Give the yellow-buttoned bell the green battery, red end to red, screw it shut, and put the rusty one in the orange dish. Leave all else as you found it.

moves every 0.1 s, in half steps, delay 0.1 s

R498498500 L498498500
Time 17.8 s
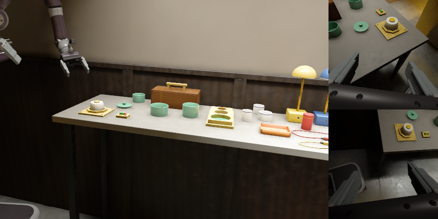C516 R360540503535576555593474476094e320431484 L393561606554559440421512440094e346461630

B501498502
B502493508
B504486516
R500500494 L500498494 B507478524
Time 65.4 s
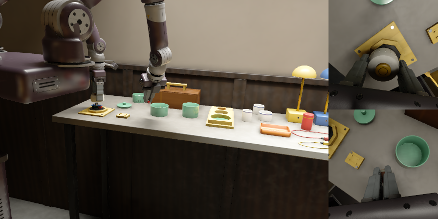C516 R485577535478585548591500542009e482462489 L429581554500600500548500412058e401466528

hold
hold
hold
L498508498
L498520496
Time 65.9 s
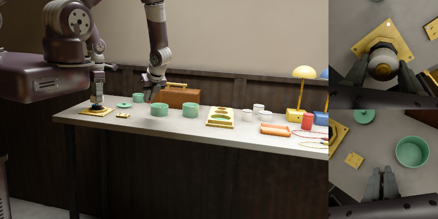C516 R485577535478585548591500542009e482462489 L429581554500600500548500412058e401466528

L498528496
L498528498
L498522498
L498514500502500498500
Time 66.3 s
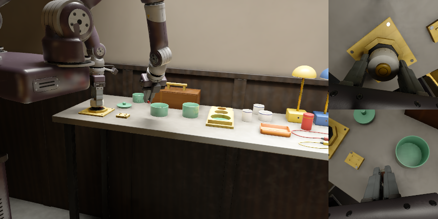C516 R485577535478585548591500542009e482462489 L429587553500600500548500412058e403471529

L498506498
L498502498
hold
hold
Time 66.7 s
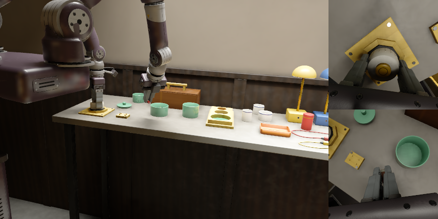C516 R485577535478585548591500542009e482462489 L429588553500600500548500412058e403471529

L498502498500546500500
L498502498500592500500
L498502498500614498500
L498502498498614498500
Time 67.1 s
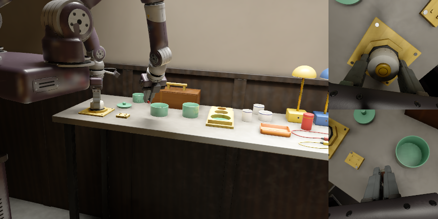C516 R485577535478585548591500542009e482462489 L429588553500600501498501400058e403471529

L498502498498616500500
L498502498498616500500
L498502498498616500500
L498502498498616500500
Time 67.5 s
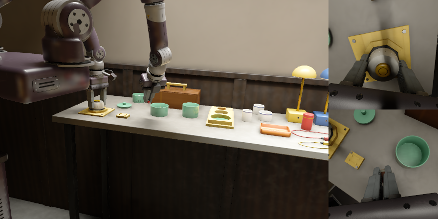C516 R485577535478585548591500542009e482462489 L429588553500600500425500434058e403471529

L498502498498614500500
L498502498498616500500
L498502498498616500500
L498502498500616500500
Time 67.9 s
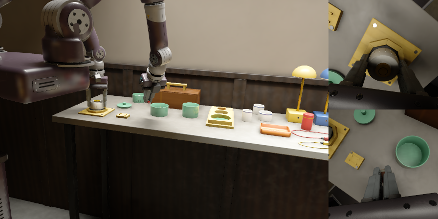C516 R485577535478585548591500542009e482462489 L429588553500600500400500510058e403471529

L498502498500614500500
L498502498498614500500
L498502498498616502500
L498502498500616502500
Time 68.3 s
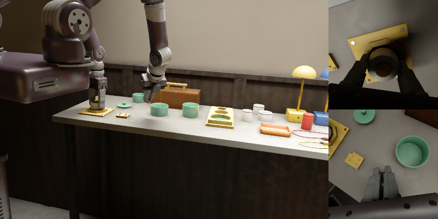C516 R485577535478585548591500542009e482462489 L429589553500600500431500572058e403471530

L500502498500616500500
L500502498500616500500
L500502498500616500500
L500502498500616500500
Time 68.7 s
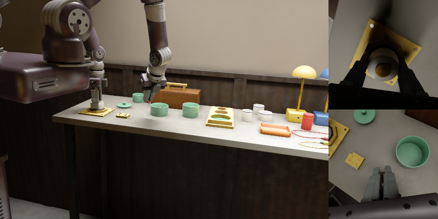C516 R485577535478585548591500542009e482462489 L429589553500600500517500599058e403472529

L500502498500616500500
L500502498500616500500
L500500498500616500500
L500500498500616500500
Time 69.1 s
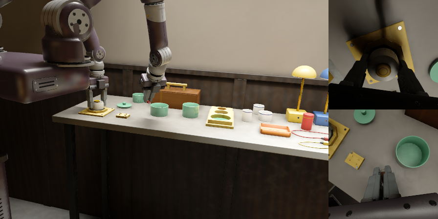C516 R485577535478585548591500542009e482462489 L429589554500600500584500555058e403472530

L500500498500614500500
L500500498500616500500
L500500498500616500500
L498500498500608498500
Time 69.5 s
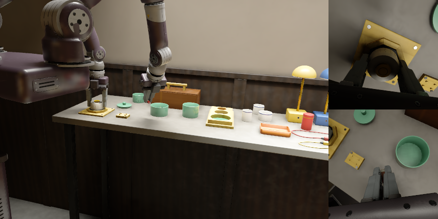C516 R485577535478585548591500542009e482462489 L429589554500600500597501476058e403472529

L498500498500570498500
L498500498500528500514
hold
hold
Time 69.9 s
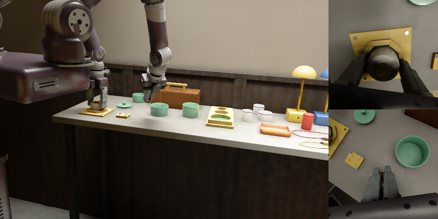C516 R485577535478585548591500542009e482462489 L429589553500600500585500447072e403472529

hold
L498498498500492500500
L498498498500458500500
L500498500500418500500
L498498500500396500500
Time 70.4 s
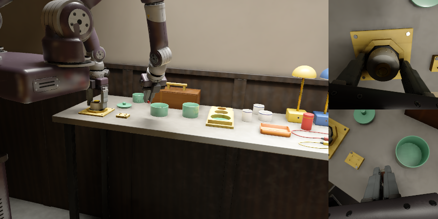C516 R485577535478585548591500542009e482462489 L429589553500600500594500465072e403472530

L498500498502392500500
L498500498502394500500
L498498498500394500500
L498498500500392500500
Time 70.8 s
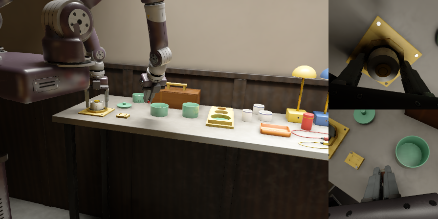C516 R485577535478585548591500542009e482462489 L429589553500600500592500540072e403472529

L498498500500392500500
L498498498500394500500
L498498498500392500500
L498498498500392500500
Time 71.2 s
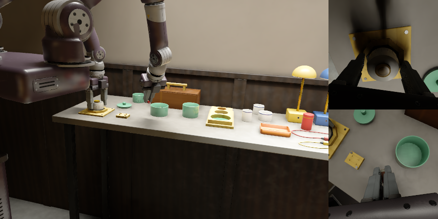C516 R485577535478585548591500542009e482462489 L429589553500600500537500593072e403472530

L498498498500392500500
L498498498500394502500
L498500498500394502500
L498500500500392500500
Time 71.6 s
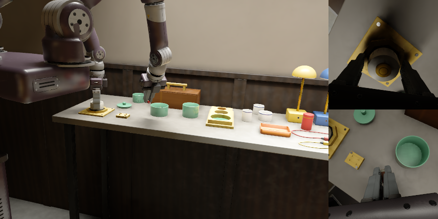C516 R485577535478585548591500542009e482462489 L429589553499600500461500592072e403472530

L498498500502392500500
L498498498502392500500
L498498498500392500500
L498498498500394500500
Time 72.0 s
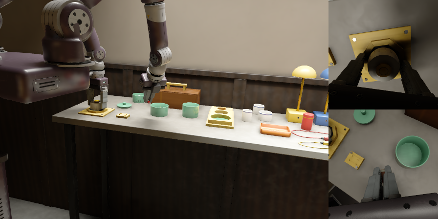C516 R485577535478585548591500542009e482462489 L429589553500600500408500538072e403472530

L498498500500400500500
L498498498500436500500
hold
L498498498500496500500
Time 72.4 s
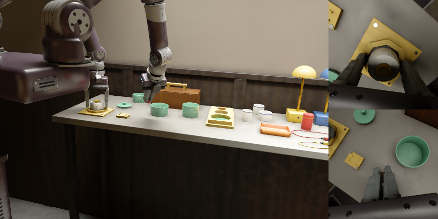C516 R485577535478585548591500542009e482462489 L429589553500600499402500482072e403472530

hold
L498500500502500500460
L498500500502502498460
L498498498500500498460
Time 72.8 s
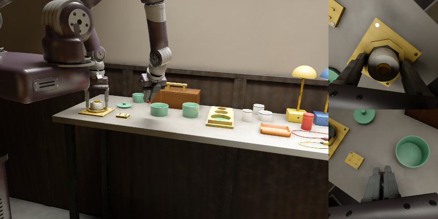C516 R485577535478585548591500542009e482462489 L429589553500600500402500482071e403472530

L500498498500500500490
L500498498500524500490
L500498498500568500490
L498498498500602500500
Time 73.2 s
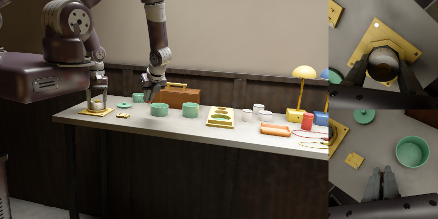C516 R485577535478585548591500542009e482462489 L429589553500600500401500488058e403472530

L498498498498614500500
L500498498498614500500
L500498498500614500500
L500498498500616498500
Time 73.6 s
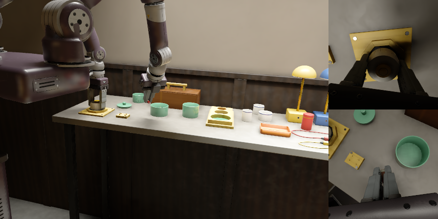C516 R485577535478585548591500542009e482462489 L429589553499600500427500568058e403472529

L500498498498614498500
L500498498498614500500
L500498498500614500500
L500498498500616498500
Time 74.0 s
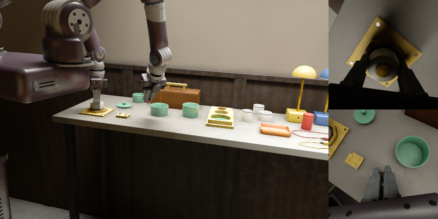C516 R485577535478585548591500542009e482462489 L429589553499600500500500600058e403472530

L500500498500616498500
L500498498500614498500
L500498498500614500500
L500498498498614500500
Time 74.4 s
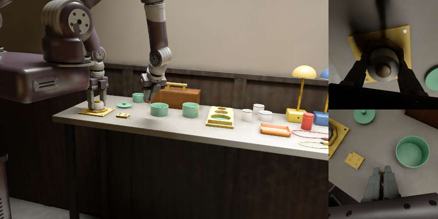C516 R485577535478585548591500542009e482462489 L429589553500600500574500568058e403472529

L500498498498614500500
L498498498500604498500
L498498498500588498500
L500498498500568498500
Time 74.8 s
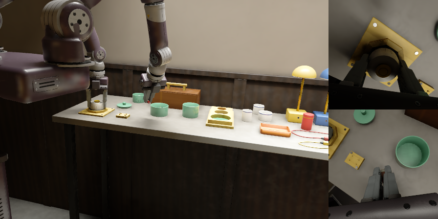C516 R485577535478585548591500542009e482462489 L429589554500600500600500497058e403472530

L500498498500554500500
L500498498500544500500
L500498498500536500500
L500498498500528500500
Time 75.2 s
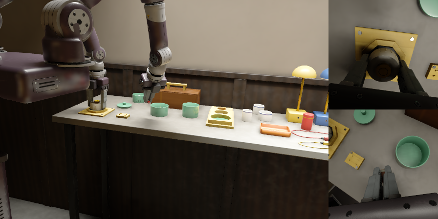C516 R485577535478585548591500542009e482462489 L429589554500600500592500462058e403472530

L500498498500518500500
L500498498500512498500
L500498500500512498500
L498498500500498500500
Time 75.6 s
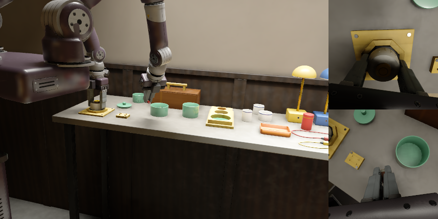C516 R485577535478585548591500542009e482462489 L429589553500600500588500453058e403472530

hold
hold
hold
hold
L498498498500500500532
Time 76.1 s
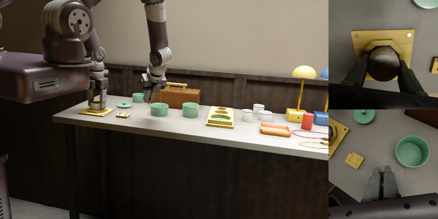C516 R485577535478585548591500542009e482462489 L429589553499600500589501454058e403472530

hold
hold
hold
R498490498 L498484498
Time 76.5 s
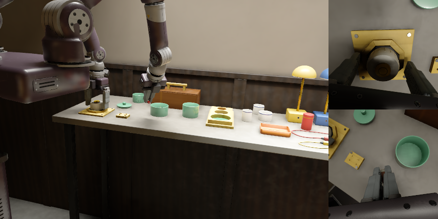C516 R485577535478585548591500542009e482462489 L429589553499600500589501454090e403472530

R498470498 L498456500
R502448496500502500500 L498430500500494498500
R512430493498506500500 L492418498500482494500
R537432488496512498500 L486426497499462490500
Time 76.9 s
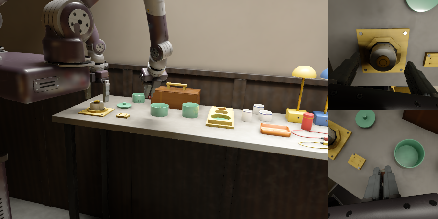C516 R487568535479585548591500540009e480455486 L429577553501600500591499459090e399462527

R573456480494524498500 L480450497497436482500
R603482475494534498500 L474472497491416478500
R623494472496542496500 L472480497487408475500
R631498469498544496500 L470478498483406475500
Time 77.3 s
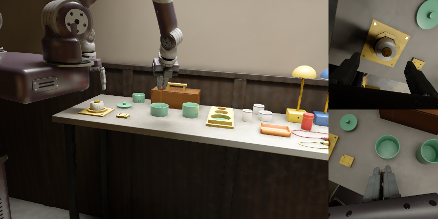C516 R502562531488587548597500524009e482451481 L425570553514599500599486505090e393455526

R630496467498546496500 L468476496479406475500
R630496467500546496500 L468476496473406475500
R631496469502546494500 L468478496469408474500
R631498469504546494500 L472480497467414476500
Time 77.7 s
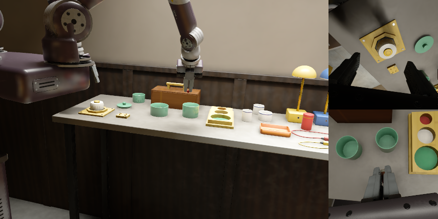C516 R533562523508587548599498488009e493455474 L418565553535594499563477574090e378451524

R631496469506546494500 L476482497469428480500
R631496469508544496500 L484486499475448485500
R632496467512544495500 L490492499485472491500
R630496467514544495500 L494498498494490496500
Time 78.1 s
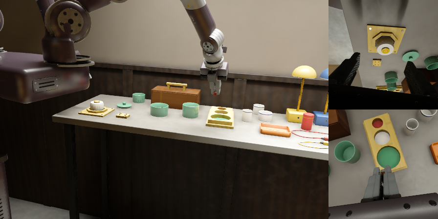C516 R560562516525584548590497457009e502462469 L414562553546589499526487596090e372450523

R625496469514542495500
R605496475512534495500 L498498498500500500500
R573496482510524495500
R540496490506514496500
